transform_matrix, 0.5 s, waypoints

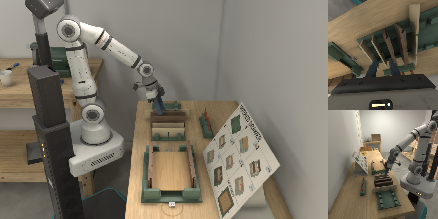R 328 -193 961, 22 -27 -94, 80 60 1, 33. Camera -509 -1266 1717, 55 68 -48, 78 -62 1
matrix: -0.560 0.799 0.220 0.328 0.752 0.601 -0.271 -0.193 -0.349 0.014 -0.937 0.961; gripper: 0.033

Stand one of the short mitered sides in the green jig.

matrix: -0.728 0.607 0.318 0.381 0.556 0.795 -0.243 -0.141 -0.401 0.000 -0.916 0.943
